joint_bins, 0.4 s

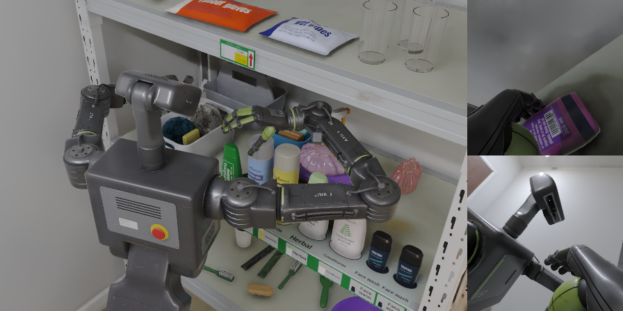R joints 103 76 -86 121 5 73 103, 229 -146 308, -37 67 -64, -32 55 77, 93, tips 15 -7 125, 21 101 126, 4 101 126, -12 100 122, -27 101 104. L joints 94 31 -105 63 68 -81 107, 644 296 23, 5 -14 -99, -36 -92 12, 83, tips 14 2 125, 21 -96 125, 4 -96 125, -13 -96 122, -27 -97 106. Torso joints 454. Base. Camera -838 -528 1065, 76 29 -58, 35 -94 -1

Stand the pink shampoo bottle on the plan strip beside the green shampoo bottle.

128 128 128 128 128 128 128 246 128 128 128 128 128 128 128 128 128 128 128 128 128 128 128 127 128 128 127 128 129 128 171 129 119 128 128 138 128 128 138 128 128 138 128 128 137 130 128 128 128 128
